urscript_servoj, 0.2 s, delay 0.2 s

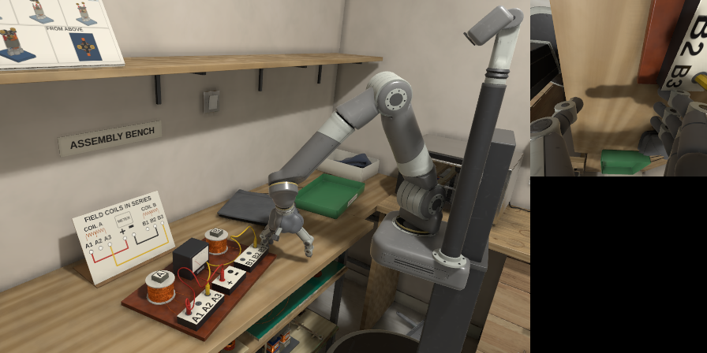R joints -56 25 -21 120 -26 56 27, 427 186 48, 2 -35 -94, 100 4 1, 122, tips 0 -74 176, 30 74 177, 0 72 178, -30 72 178. Torso joints 657. Base. Camera -45 1245 743, 45 -82 -36, -87 -50 5
servoj([-0.9782, 0.4435, -0.3618, 2.0871, -0.4560, 0.9812, 0.4758])
rq_move(50)
set_thumb([0.000, -0.074, 0.176])
set_index([0.030, 0.074, 0.177])
set_middle([0.000, 0.072, 0.178])
set_ring([-0.030, 0.072, 0.178])
set_torso([0.657])
set_base([0.000, 0.000, 0.0000])

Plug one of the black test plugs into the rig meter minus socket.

servoj([-0.9777, 0.4481, -0.3553, 2.0780, -0.4586, 0.9836, 0.4590])
set_index([0.030, 0.077, 0.177])
set_base([0.000, 0.000, 0.0004])
